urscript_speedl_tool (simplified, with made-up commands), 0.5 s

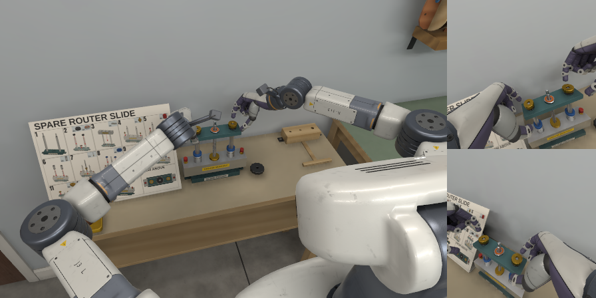R 71 646 798, -46 88 -13, -43 -9 90, 30, tips 15 16 124, 15 78 125, 6 44 74, -10 40 66, -22 39 60. L -70 646 735, 23 92 33, 31 25 -92, 34, tips 15 -16 125, 14 -88 125, 7 -43 74, -10 -40 66, -22 -39 60. Base. Camera 890, 2 70 72, 100 -4 0

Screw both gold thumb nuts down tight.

right: speedl(in_tool([-0.008, 0.025, 0.043, 0.10, 0.27, 0.14]), a=5)
right: rq_move(175)
right: set_thumb([0.000, 0.000, 0.000])
right: set_index([0.000, 0.000, 0.000])
right: set_middle([0.000, 0.000, 0.000])
right: set_ring([0.000, 0.000, 0.000])
right: set_little([0.000, 0.000, 0.000])
left: speedl(in_tool([0.014, -0.034, 0.009, 0.05, 0.21, -0.61]), a=5)
left: rq_move(178)
left: set_thumb([0.000, 0.000, 0.000])
left: set_index([-0.001, 0.004, 0.000])
left: set_middle([0.000, 0.000, 0.000])
left: set_ring([0.000, 0.000, 0.000])
left: set_little([0.000, 0.000, 0.000])
set_base([0.000, 0.000, 0.000])
